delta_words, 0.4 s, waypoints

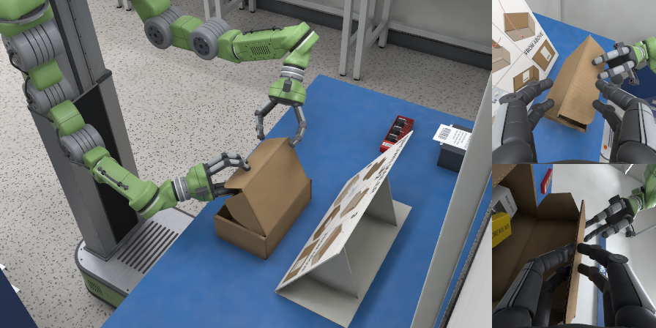R -52 986 968, 96 -10 26, -18 -93 32, 0, tips 18 -3 144, 18 12 145, -18 12 145, -18 -2 145. L 29 941 1032, -27 68 -68, -96 -12 26, 64, tips 19 40 146, 18 -40 146, -18 -40 147, -18 39 146. Base. Camera 1180, -4 71 71, 100 5 0

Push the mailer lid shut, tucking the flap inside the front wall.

R down 3 tipaway 0 open 1t500498500i500502500m500502500r500499500 L left 12 down 27 near 28 tipnear 1 cw 1 open 1t500500500i500500500m500500500r500500500 B500500500
